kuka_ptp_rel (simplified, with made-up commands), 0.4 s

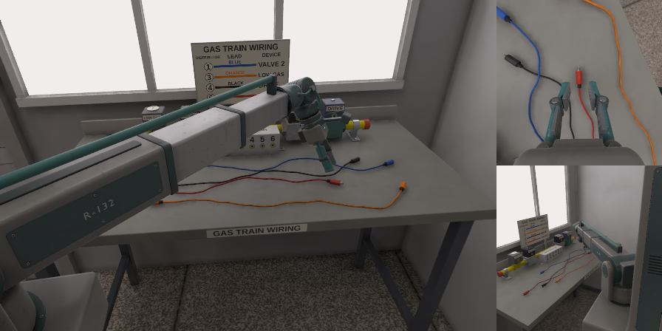R joints 49 90 175 154 -25 -81 73, 518 -681 69, -22 -38 -90, -86 50 0, 32. Torso joints 649. Base. Camera -258 -321 558, 85 -13 -51, -17 -99 -3

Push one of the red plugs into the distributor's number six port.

PTP_REL {A1 0.22, A2 -0.11, A3 0.9, A4 0.9, A5 0.09, A6 0.00, A7 -0.57}
